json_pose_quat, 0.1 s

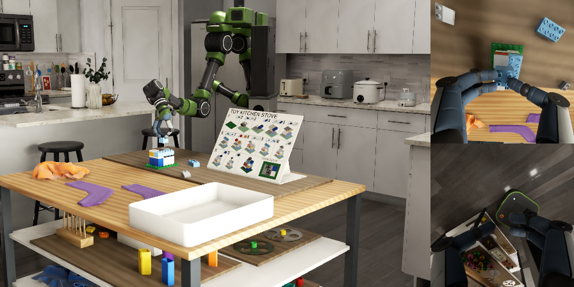R 346 -175 995, 0 0 -100, -79 -62 0, 21, tips 0 -19 129, 12 18 131, -12 18 131. L 196 722 1010, 1 1 -100, -90 45 0, 14, tips 0 16 130, 12 -15 131, -12 -15 131. Base. Camera -762 2923 1410, 30 -94 -18, -95 -30 0
{"right": {"position": [0.346, -0.175, 0.995], "rotation": [0.001, 0.899, -0.438, -0.001], "gripper": 0.021, "thumb": [0.000, -0.019, 0.129], "index": [0.012, 0.018, 0.131], "middle": [-0.012, 0.018, 0.131]}, "left": {"position": [0.196, 0.722, 1.010], "rotation": [0.006, -0.526, 0.850, 0.001], "gripper": 0.014, "thumb": [0.000, 0.016, 0.130], "index": [0.012, -0.015, 0.131], "middle": [-0.012, -0.015, 0.131]}, "base": [0.000, 0.000, 0.000]}

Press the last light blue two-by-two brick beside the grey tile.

{"right": {"position": [0.346, -0.174, 0.995], "index": [0.012, 0.018, 0.130]}, "left": {"position": [0.171, 0.722, 0.999], "rotation": [0.001, -0.530, 0.848, -0.001], "gripper": 0.000, "thumb": [0.000, 0.009, 0.126], "index": [0.012, -0.010, 0.128], "middle": [-0.012, -0.008, 0.128]}}
